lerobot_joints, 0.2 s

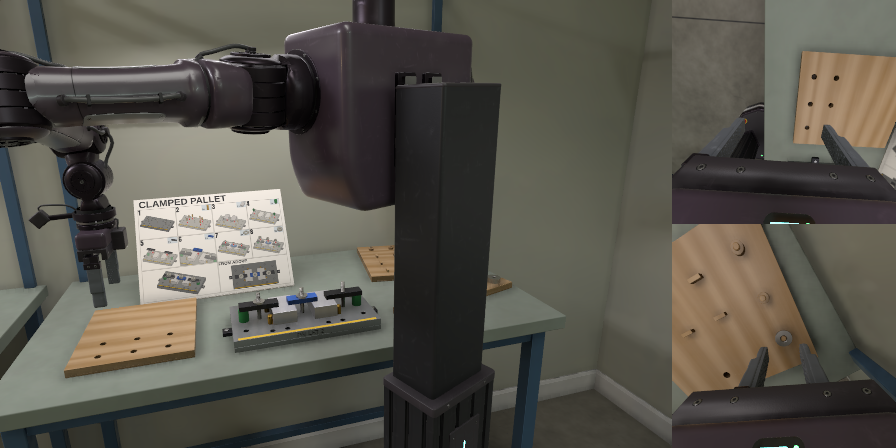R joints 81 56 -122 46 -55 22 -129, 486 -581 82, 1 0 -100, 61 -79 0, 40. L joints 99 90 -111 117 -79 -6 2, 346 409 195, 0 0 -100, 91 -40 0, 102. Torso joints 888. Base. Camera -537 547 525, 76 -59 -27, -62 -79 -2
{"right_j1.pos": 81.2, "right_j2.pos": 56.1, "right_j3.pos": -122.4, "right_j4.pos": 45.8, "right_j5.pos": -55.4, "right_j6.pos": 22.5, "right_j7.pos": -129.4, "right_grip.pos": 37, "left_j1.pos": 98.9, "left_j2.pos": 90.4, "left_j3.pos": -111.1, "left_j4.pos": 116.9, "left_j5.pos": -79.1, "left_j6.pos": -5.7, "left_j7.pos": 2.1, "left_grip.pos": 92, "t1.pos": 888.5, "forward.pos": 0.0, "left.pos": 0.0, "turn_left.pos": 0.0}

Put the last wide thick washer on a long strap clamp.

{"right_j1.pos": 76.1, "right_j2.pos": 52.3, "right_j3.pos": -122.3, "right_j4.pos": 40.3, "right_j5.pos": -52.0, "right_j6.pos": 24.9, "right_j7.pos": -128.6, "right_grip.pos": 37, "left_j1.pos": 98.9, "left_j2.pos": 90.3, "left_j3.pos": -111.1, "left_j4.pos": 116.8, "left_j5.pos": -79.1, "left_j6.pos": -5.7, "left_j7.pos": 2.1, "left_grip.pos": 92, "t1.pos": 888.5, "forward.pos": 0.0, "left.pos": 0.0, "turn_left.pos": 0.0}
